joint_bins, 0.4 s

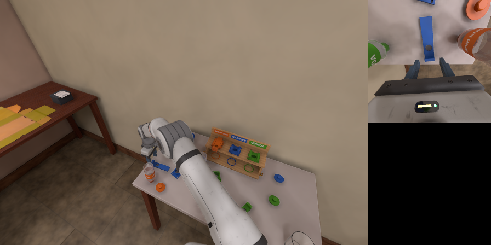R joints -42 70 61 0 51 143, 572 466 57, -1 -1 -100, -98 19 1, 52. Torso joints 576. Base. Camera 7 166 856, 75 14 -65, 19 -98 0

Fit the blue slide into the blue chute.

128 140 121 128 122 128 120 128 128 128 128
